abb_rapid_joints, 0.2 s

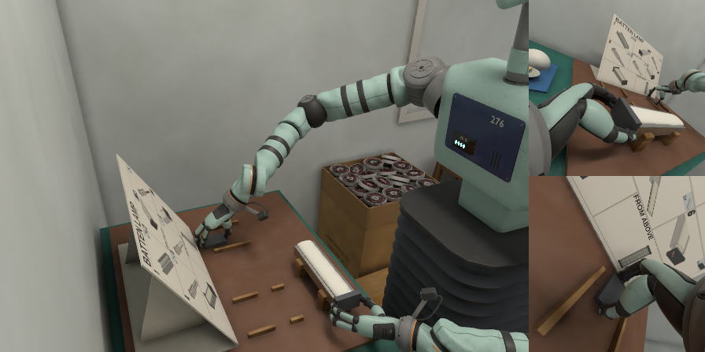R joints 59 47 -71 74 50 -59 63, 609 -271 843, 4 -26 -96, 99 13 0, 55, tips 14 9 105, 17 77 107, 4 75 105. L joints 1 29 -27 104 96 -24 17, 403 74 876, 5 -97 -25, -100 -5 -2, 54, tips 14 -6 105, 17 -73 105, 4 -73 105. Torso joints 300. Base. Camera 768 602 1532, -28 -82 -49, -95 32 0
T_ROB_R: MoveAbsJ [58.6,47.1,-70.6,74.4,50.2,-59.3,62.7], vmax, fine, tool0;
T_ROB_R: g_MoveTo 54.8;
T_ROB_R: Set_thumb [13.5,8.9,104.9];
T_ROB_R: Set_index [16.9,77.0,107.4];
T_ROB_R: Set_middle [3.6,75.5,105.4];
T_ROB_L: MoveAbsJ [0.9,28.7,-26.5,103.8,96.4,-23.7,17.4], vmax, fine, tool0;
T_ROB_L: g_MoveTo 53.9;
T_ROB_L: Set_thumb [13.6,-6.3,104.7];
T_ROB_L: Set_index [17.3,-72.8,105.1];
T_ROB_L: Set_middle [4.2,-72.9,104.8];
Set_torso [299.9];
Set_base [0.0,0.0,0.0];

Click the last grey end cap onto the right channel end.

T_ROB_R: MoveAbsJ [58.5,47.1,-70.6,74.3,50.3,-59.3,62.6], vmax, fine, tool0;
T_ROB_R: g_MoveTo 39.6;
T_ROB_R: Set_thumb [14.4,32.4,101.0];
T_ROB_R: Set_index [16.7,67.1,108.1];
T_ROB_R: Set_middle [3.6,58.5,102.3];
T_ROB_L: MoveAbsJ [0.9,28.7,-26.5,103.7,96.5,-23.8,17.4], vmax, fine, tool0;
T_ROB_L: g_MoveTo 38.4;
T_ROB_L: Set_thumb [15.3,-39.1,98.6];
T_ROB_L: Set_index [17.2,-52.5,102.9];
T_ROB_L: Set_middle [4.4,-61.0,103.0];
